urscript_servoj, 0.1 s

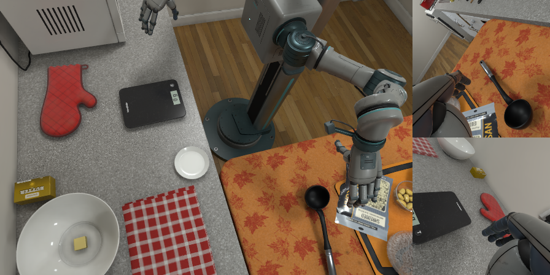R joints 150 30 58 106 98 63 -155, 499 0 189, 0 0 -100, 91 42 0, 93, tips 15 -10 122, 21 103 119, 4 105 123, -13 105 119, -28 101 98. L joints 83 129 128 102 -52 -139 93, 165 652 183, -20 -13 -97, -22 -96 18, 93, tips 15 35 107, 21 -129 100, 4 -131 104, -13 -130 102, -31 -122 80. Torso joints 732. Camera 635 724 849, -20 -38 -90, -95 31 8
servoj([2.6240, 0.5282, 1.0051, 1.8518, 1.7109, 1.1031, -2.7080]) # right
rq_move(0) # right
set_thumb([0.015, -0.010, 0.122]) # right
set_index([0.021, 0.103, 0.119]) # right
set_middle([0.004, 0.105, 0.123]) # right
set_ring([-0.013, 0.105, 0.119]) # right
set_little([-0.028, 0.101, 0.098]) # right
servoj([1.4410, 2.2550, 2.2361, 1.7862, -0.9095, -2.4269, 1.6220]) # left
rq_move(0) # left
set_thumb([0.015, 0.035, 0.107]) # left
set_index([0.021, -0.129, 0.100]) # left
set_middle([0.004, -0.131, 0.104]) # left
set_ring([-0.013, -0.130, 0.102]) # left
set_little([-0.031, -0.122, 0.080]) # left
set_torso([0.732])

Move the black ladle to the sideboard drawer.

servoj([1.4578, 2.2808, 2.1947, 1.8277, -0.9856, -2.3616, 1.7168]) # left
set_thumb([0.015, 0.032, 0.109]) # left
set_index([0.021, -0.124, 0.105]) # left
set_middle([0.004, -0.127, 0.108]) # left
set_ring([-0.013, -0.125, 0.106]) # left
set_little([-0.030, -0.119, 0.084]) # left
